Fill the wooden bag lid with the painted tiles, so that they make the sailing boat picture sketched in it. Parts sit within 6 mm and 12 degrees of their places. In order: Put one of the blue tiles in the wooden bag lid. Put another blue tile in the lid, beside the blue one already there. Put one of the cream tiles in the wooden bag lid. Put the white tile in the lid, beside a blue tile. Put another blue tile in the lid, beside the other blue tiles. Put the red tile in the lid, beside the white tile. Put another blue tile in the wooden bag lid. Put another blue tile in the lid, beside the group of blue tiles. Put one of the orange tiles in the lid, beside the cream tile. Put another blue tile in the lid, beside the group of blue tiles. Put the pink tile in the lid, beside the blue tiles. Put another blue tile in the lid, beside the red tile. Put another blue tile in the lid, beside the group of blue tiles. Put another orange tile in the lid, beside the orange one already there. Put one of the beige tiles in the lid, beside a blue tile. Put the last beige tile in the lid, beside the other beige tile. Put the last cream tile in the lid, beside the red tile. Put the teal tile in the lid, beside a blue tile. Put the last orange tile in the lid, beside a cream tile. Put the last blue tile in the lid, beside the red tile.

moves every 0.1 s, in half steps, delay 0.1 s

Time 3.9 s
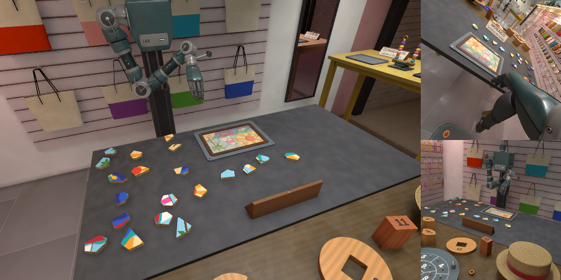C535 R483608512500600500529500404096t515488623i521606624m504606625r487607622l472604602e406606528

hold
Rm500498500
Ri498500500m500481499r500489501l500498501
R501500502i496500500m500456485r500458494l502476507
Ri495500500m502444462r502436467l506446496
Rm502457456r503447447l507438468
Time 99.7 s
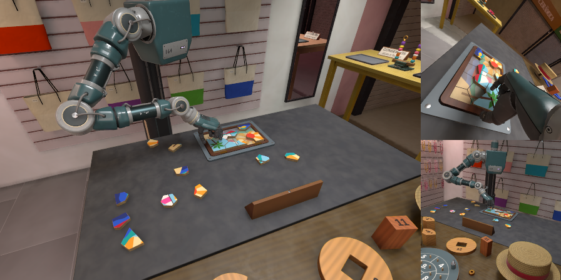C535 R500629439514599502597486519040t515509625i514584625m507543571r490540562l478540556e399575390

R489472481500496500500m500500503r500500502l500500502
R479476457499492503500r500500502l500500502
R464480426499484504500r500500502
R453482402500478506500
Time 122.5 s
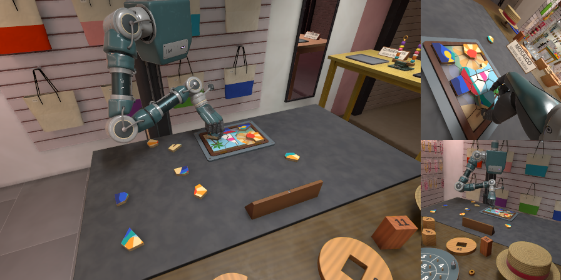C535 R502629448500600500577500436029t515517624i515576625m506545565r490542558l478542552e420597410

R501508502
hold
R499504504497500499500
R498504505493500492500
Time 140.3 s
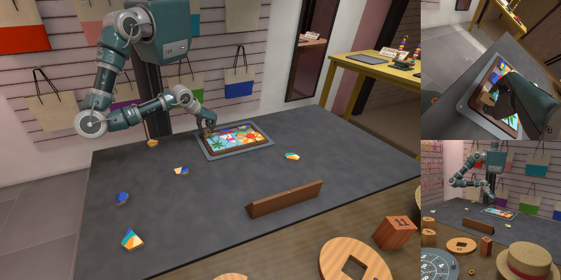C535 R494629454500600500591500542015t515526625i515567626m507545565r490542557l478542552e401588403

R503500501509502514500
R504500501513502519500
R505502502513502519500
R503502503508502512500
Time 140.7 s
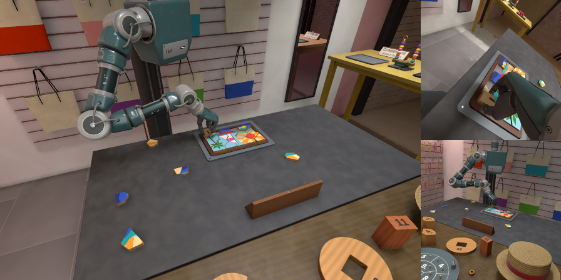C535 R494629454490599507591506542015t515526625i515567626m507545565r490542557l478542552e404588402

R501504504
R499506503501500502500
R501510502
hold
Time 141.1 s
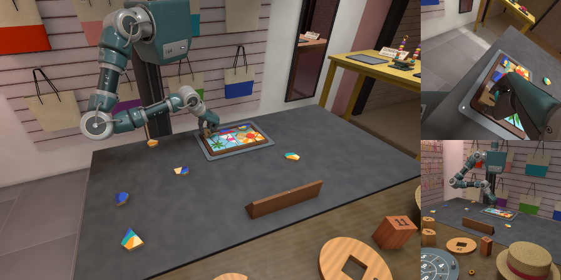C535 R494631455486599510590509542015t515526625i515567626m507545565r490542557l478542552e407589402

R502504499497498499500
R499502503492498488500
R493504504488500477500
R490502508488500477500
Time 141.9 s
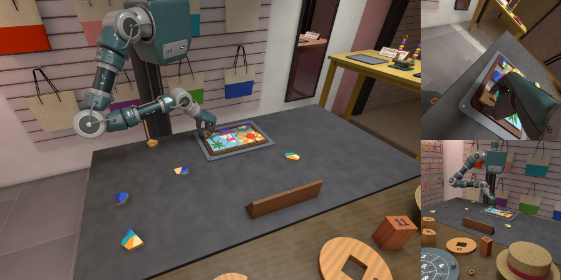C535 R494632455500600499591500542015t515526625i515567626m507545565r490542557l478542552e400588404

R505504502493498511500
R503502503496498508500
hold
R499500503
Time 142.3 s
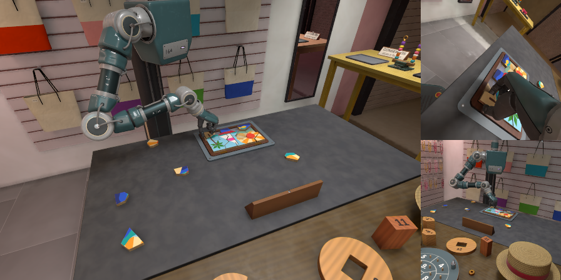C535 R494633454494600496590508543015t515526625i515567626m507545565r490542557l478542552e405591405

hold
Rt500507498i502493498
Rt500502500i500497500
Rt500499500i500501500
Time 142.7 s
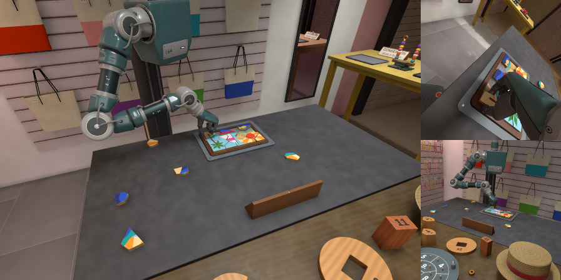C535 R494633454494600496590508543015t514526625i515567626m507545565r490542557l478542552e405591405

Rt500499500i499502500
Rt500498500i500502500
Rt500498500i500502500
Rt500495500i500505500m500500501r500499501l500499501
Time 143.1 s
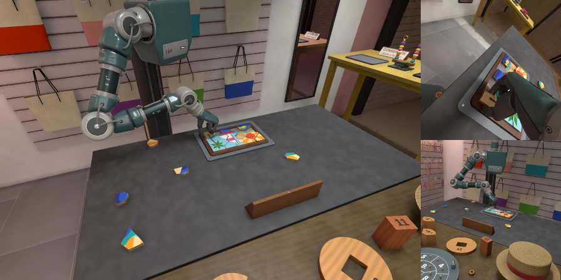C535 R494633454494600496590508543018t514524625i515570626m507545565r490542557l478542552e405591405

R501494502t500491500i500509500m500499505r500498503l500498504
R501486502t501490499i501510499m500500506r501497504l500499503
R501472502m500500506r500499506l500500503
R500464500500498500500i500503500m500499505l500501503
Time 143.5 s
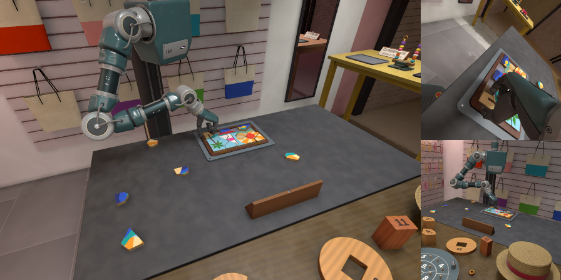C535 R494630454494600496590507543033t515514624i515580625m507544571r490540561l478540555e405590404

R504468482500488500500t500499500l501500502
R507476458500476500500r500500502
R510484425502458499500i500499500r500500502l501500501
R508486402504444499500l500500501
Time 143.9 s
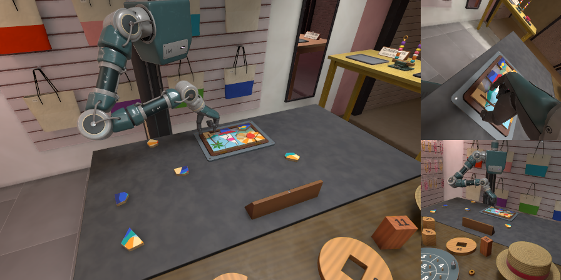C535 R495625446495600495581507558034t515513624i515581626m507543574r490540565l479540558e407583395

R504488389504436499500
R493492388504432499500l500499501
R475498392506430498500
R456506397506426498500
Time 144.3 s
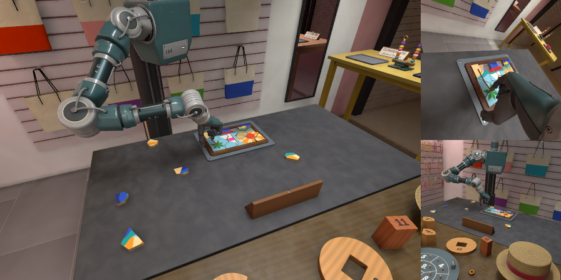C535 R494624422498600496545505589033t515513624i515580626m507543574r490540566l478540559e408568382

R435514404506422498500l501499501
R419520412504422501500
R413524426504428501500
R421524443503438501500
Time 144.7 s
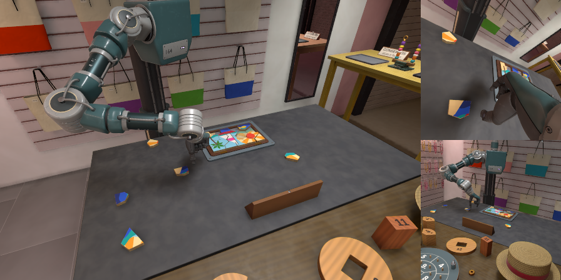C535 R481627405500600498500502600033t515513624i515580626m507543574r490540566l479539560e406563380

R444520466501458502500
R469514483499478503500
R486506496
hold
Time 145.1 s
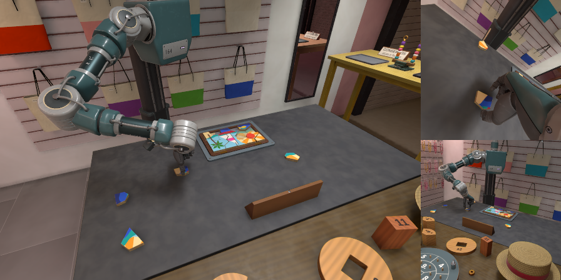C535 R471631398500600500474500597033t515513624i515580626m507543574r490540566l479539560e404561379

R499500504500498500500
hold
hold
hold
R499504503t500505500i500495500
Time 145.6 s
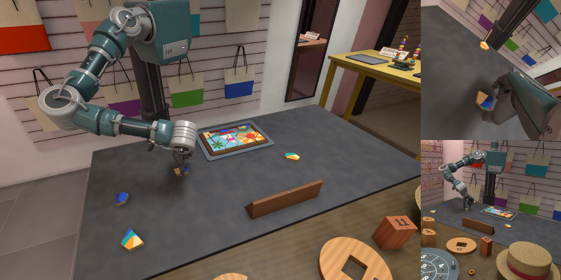C535 R471631398500600500473500596033t515513624i515580626m507543574r490540566l479539560e404561379

R499510503500498500500
R499518503t500505500i500495500
R499520503t500504500i500494500
R499518503t500504500i500493500
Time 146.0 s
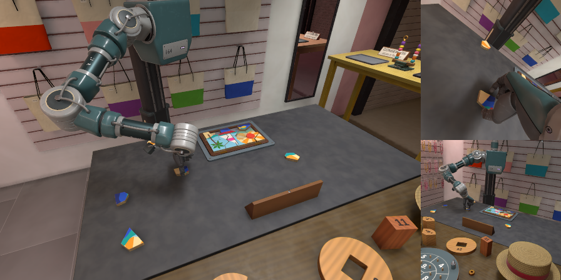C535 R471634398500600500472500596025t515518624i515574626m507543574r490540566l479539560e404562380

R499512503t500504500i500494500
Rt500504500i500493500
Rt500501500i500498499
Rt500503499i501494498r500500499l500500499
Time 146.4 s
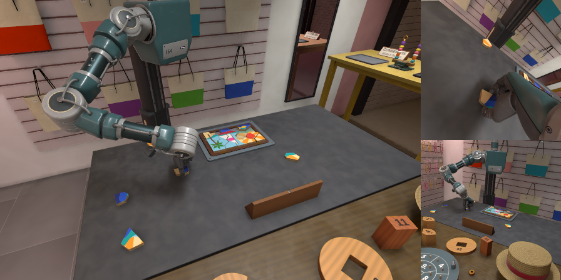C535 R471636398500600500472500596020t515521625i515569626m507543574r490540566l479539560e405563380

R501498502t500506499i501493498m500500497r500500497l500500497
R501492502
R501482502t500507499m500500497r500500497l501500497
R499466504t501507499m500500497r500500497l501501497
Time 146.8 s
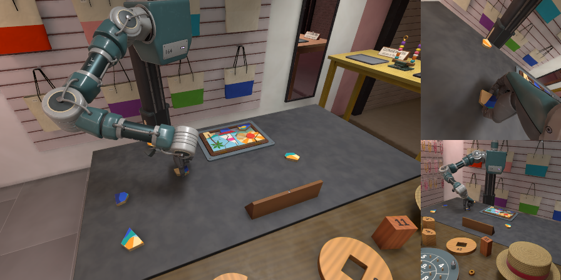C535 R471635398500600500472500596019t515521624i515568625m507543571r490540563l479539557e404562380

R503456508m500500497
R514458527m500500497r500500497l500501498
R526468550i501493499m500500497r500501498l500501498
R545474586m500500497r500501498
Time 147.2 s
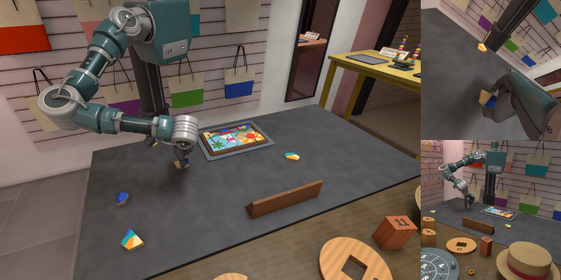C535 R473627403500600500473500596019t515521624i515568625m507543567r490540560l479540554e405561379

R559478615
R569484633
R572494640t501507499m500501499r500501499l500501499
R574506642501502502500
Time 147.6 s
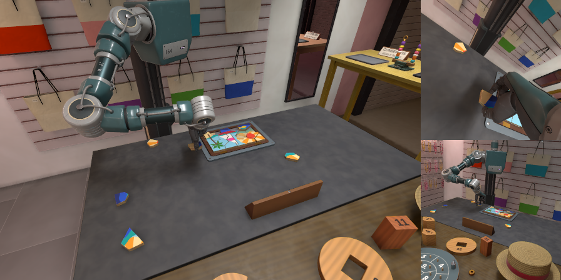C535 R487623428500600499472501596019t515521624i515568626m507543565r490541559l479541553e420572383

R572516640
R565522626
R554524606
R535520570
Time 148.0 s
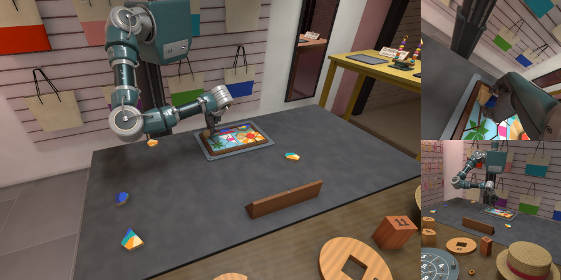C535 R500627454499600500473500596020t515521624i515568626m507544565r490542558l478542552e440583393

R517512538
R505506515
R502502506
hold
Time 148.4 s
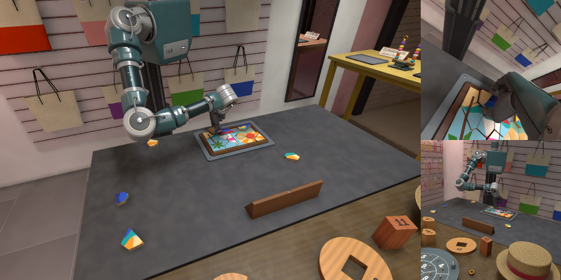C535 R503629459499600500473500596020t515521624i515568626m507544565r490542558l478542552e443585396

hold
hold
R499500503
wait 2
R499502504499500498500
R500504506501500496500
R498508507
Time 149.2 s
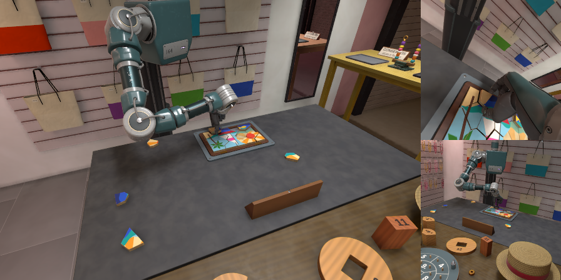C535 R503629459500600500473500596020t515521624i515568626m507544565r490542558l478542552e443585396

R499508504
R501506502
R501504504
R499504504493502498500
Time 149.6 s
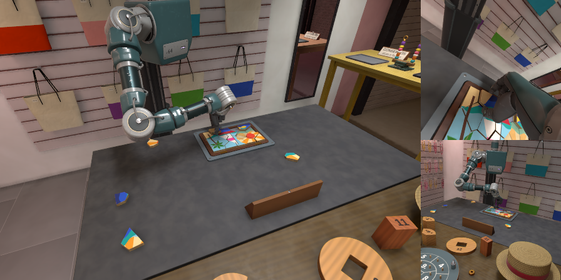C535 R503631459502600500473500596020t515521624i515568626m507544565r490542558l478542552e442586397

R498504507484502497500
R498504507481502494500
R499504509482500496500
R500502506489500498500
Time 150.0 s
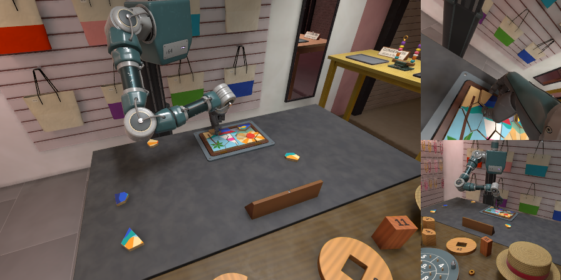C535 R503632460504600492475509596020t515521624i515568626m507544565r490542558l478542552e443586397

hold
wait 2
R499500503t500504499i500497499
Rt500501500i500499500
Rt500499500i500501500
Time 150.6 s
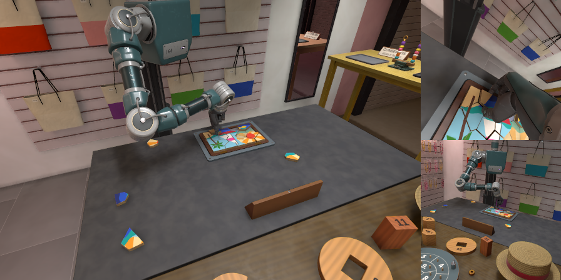C535 R503632460505599487475514596020t515521624i515568626m507544565r490542558l478542552e444586397

Rt500498500i500502500
Rt500497500i500502500
Rt500497500i500503500
R499494503t500492500i500510500m500499504r500500502l500499502
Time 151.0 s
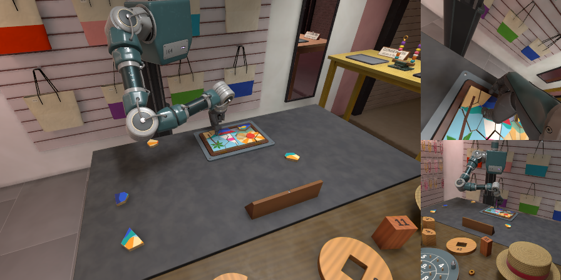C535 R503632460505599487475514596024t515518624i515571626m507544565r490542558l478542552e444586397

R499488503t500489500i500514500m500500506r500499504
R501478502t500492500m499500506l501498504
R502470499500502500500t500497500m499500505r500500504l500499503
R503464484503510501500m500500504r500501503
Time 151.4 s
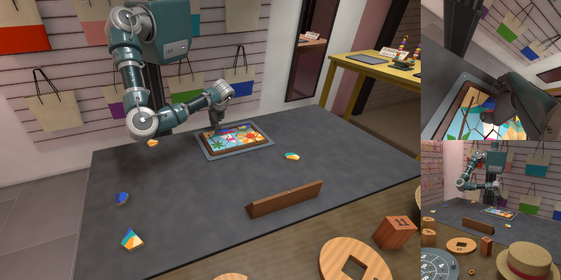C535 R503628460505599487475514596040t515509624i515584626m506544571r490541562l479540556e444585396

R497468467505520502500m500500503r500500502l500500502
R457480456509526501500r500500502
R408492454511528502500l500500502
R372504461509526501500r500499501
